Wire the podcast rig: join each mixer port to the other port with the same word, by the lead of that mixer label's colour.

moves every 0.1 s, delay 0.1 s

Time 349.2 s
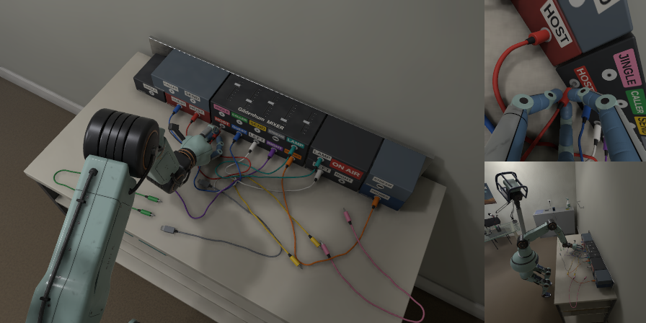C559 R481758429543545578587456478010t500487646i511506646m489508646e451649349

R500501500t500511495i485492491m514492492
R500500500t500521488i474485480m525485481
R501499500t500529479i464480466m535479467
R501499500t500529479i464480465
R501500500
R502501502
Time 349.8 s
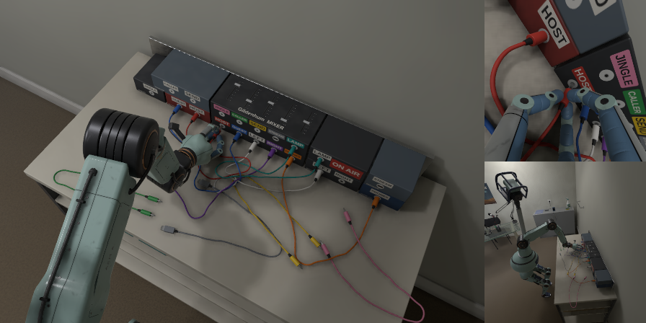C559 R482757429543545578587455478008t500489645i510506645m490509646e451649349

R503501504t500527481
R504501508
R506502511
R507501512
R508501512i466480467
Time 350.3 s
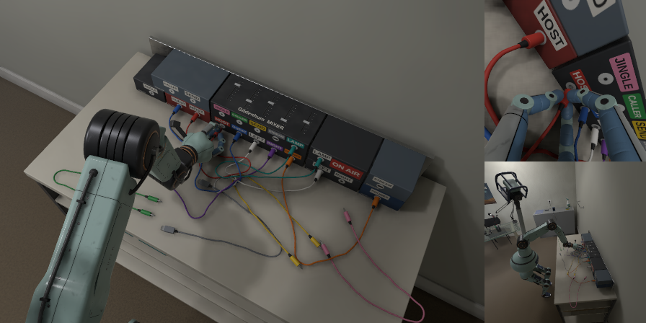C559 R482757430543545578587455478007t500489645i509506645m490509645e451650349

R508501512
R508501512
R507501510
R506501510t500529479i467481469m534478467
hold
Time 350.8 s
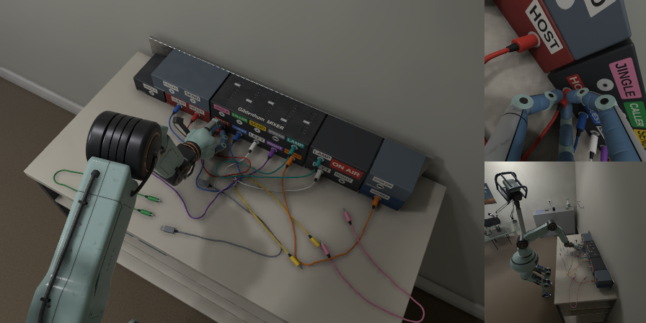C559 R484757434543545578587455478007t500488645i509505644m490508645e452651349

hold
R503501504
R500500500
R499500499
Rt500523485i473485478m527482477
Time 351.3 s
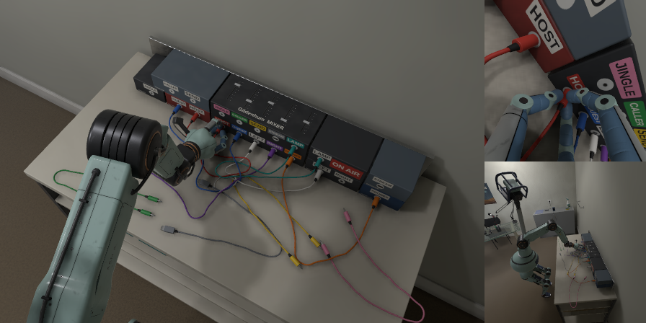C559 R484757433543545578587455478007t500488645i509505644m490508645e452650349

Rt500508496i490494494m510493494
Rt500499500i501500500m499500500
Rt500497500i503502500m498501500
Rt500496500i504502500m497502500
hold
hold
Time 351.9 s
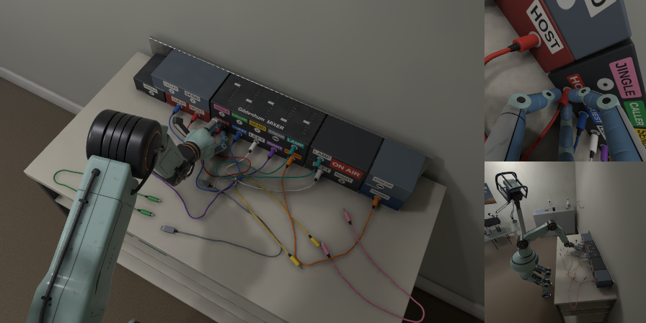C559 R484757433543545578587456478014t500484646i511507644m487510646e451650349

Rt500498500i502501501m498500500
Ri503502501m497500500
Rt500498501i504502502
Rt500498501m498500501
Ri502501501
hold
R500500499i501501500
R499497498
R498493496
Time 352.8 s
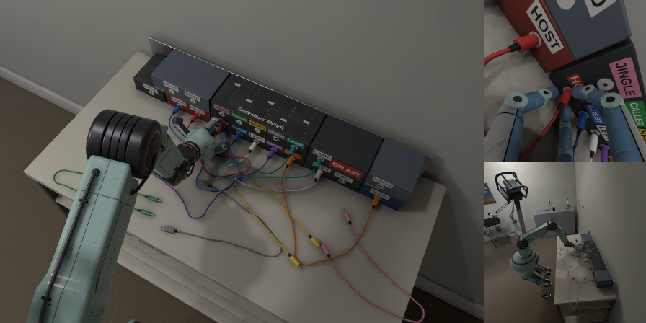C559 R484757433543545578587456478024t500480647i517510646m483510647e451650349

R497486492
R499481489
R508478485499500500500
R518480482498500501500
R529487480498500502500
